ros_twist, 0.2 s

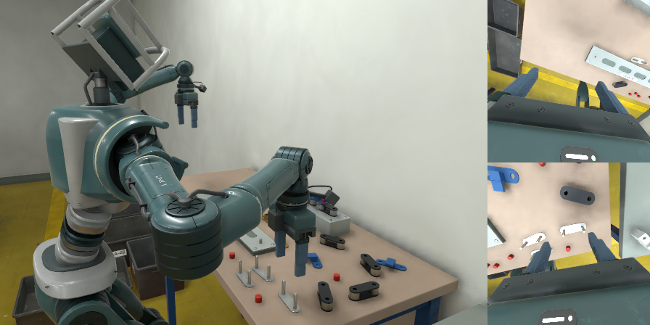R 279 -420 943, 0 0 -100, -20 -98 0, 72. L 421 365 1130, 0 0 -100, 0 -100 0, 110. Base. Camera -164 -906 1316, 54 80 -25, 83 -56 0

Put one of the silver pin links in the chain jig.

right_twist: {linear: {x: -0.018, y: -0.042, z: -0.090}, angular: {x: 0.01, y: 0.02, z: -0.04}}
right_gripper: {position: 0.072}
left_twist: {linear: {x: -0.002, y: 0.002, z: 0.001}, angular: {x: 0.00, y: 0.00, z: 0.00}}
left_gripper: {position: 0.110}
cmd_vel: {linear: {x: 0.000, y: 0.000}, angular: {z: 0.00}}
